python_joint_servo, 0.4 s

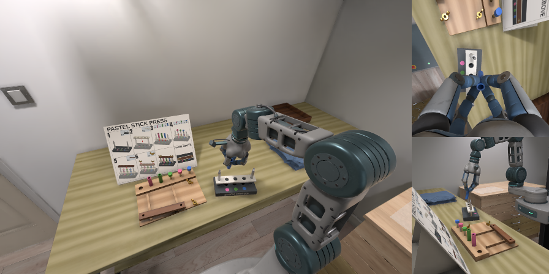R joints 72 -79 -1 112 5 54 58, 487 -131 192, 25 -2 -97, 55 -82 16, 12, tips 0 -15 158, 16 0 157, 0 16 158, -15 0 157. Torso joints 540. Base. Camera 23 137 725, 75 -24 -61, -31 -95 0
arm.servo_j([1.252, -1.375, -0.024, 1.963, 0.088, 0.950, 1.011])
arm.gripper.move(0.012)
arm.move_thumb(0.000, -0.015, 0.158)
arm.move_index(0.016, 0.000, 0.157)
arm.move_middle(0.000, 0.016, 0.158)
arm.move_ring(-0.015, 0.000, 0.157)
torso.move(0.540)
base.move(0.000, 0.000, 0.000)

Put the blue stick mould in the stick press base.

arm.servo_j([1.291, -1.191, 0.180, 1.778, 0.005, 1.171, 0.912])
arm.gripper.move(0.000)
arm.move_thumb(0.000, -0.002, 0.151)
arm.move_index(-0.001, 0.000, 0.148)
arm.move_middle(0.000, -0.004, 0.147)
arm.move_ring(0.002, 0.000, 0.148)
